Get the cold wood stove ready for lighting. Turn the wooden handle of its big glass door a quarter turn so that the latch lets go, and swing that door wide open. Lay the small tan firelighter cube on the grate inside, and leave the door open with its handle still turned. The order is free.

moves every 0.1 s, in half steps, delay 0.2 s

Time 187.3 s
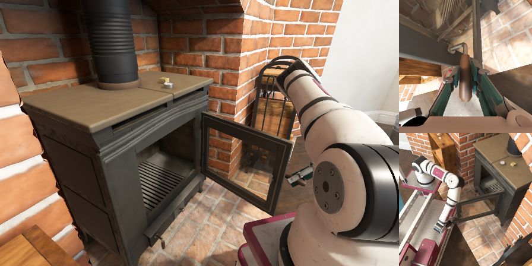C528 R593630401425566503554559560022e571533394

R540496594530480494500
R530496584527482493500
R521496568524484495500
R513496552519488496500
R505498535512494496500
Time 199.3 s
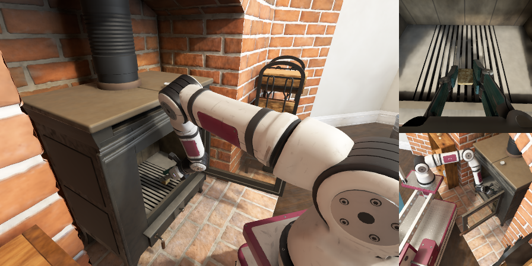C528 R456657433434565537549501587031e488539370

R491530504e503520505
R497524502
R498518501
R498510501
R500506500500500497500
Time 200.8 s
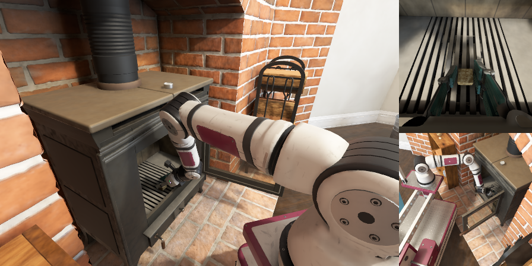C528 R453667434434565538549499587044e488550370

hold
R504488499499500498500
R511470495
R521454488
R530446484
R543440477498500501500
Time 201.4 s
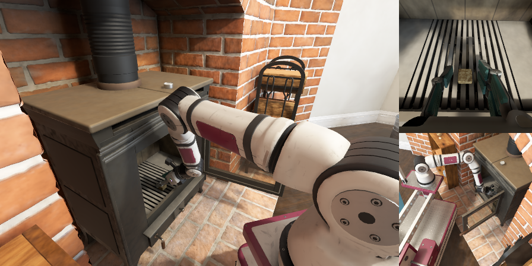C528 R455662433434565538549499587052e487547369

R556442468e509430499
R564446462e512436499
R565448461e514438500
R568448461e517442500
R568448461e520444501
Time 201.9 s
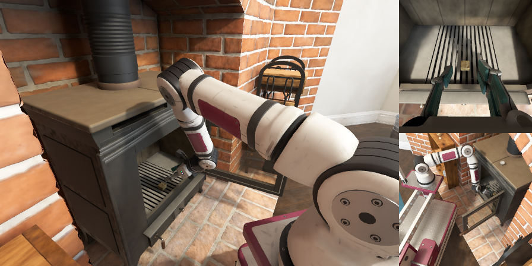C528 R469646425434565538550500587052e488530368

R565452464
R560456467
R545468473
R529480482
R514492492
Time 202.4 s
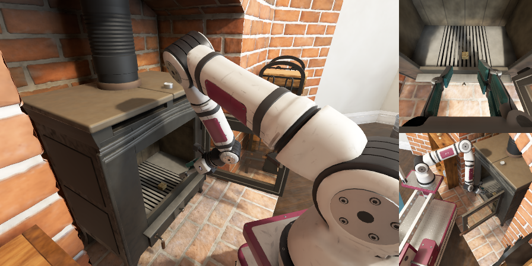C528 R487632415434565538550500587052e493516368

hold
hold
R498502501
hold
hold
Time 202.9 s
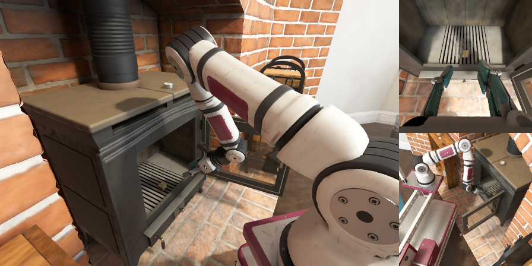C528 R490630413434565537549500587052e494513368

hold
hold
hold
hold
hold
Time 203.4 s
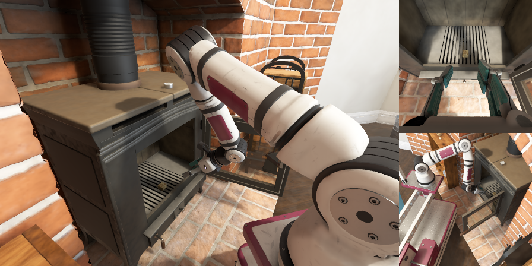C528 R490630413434565537549500587052e494513368

done
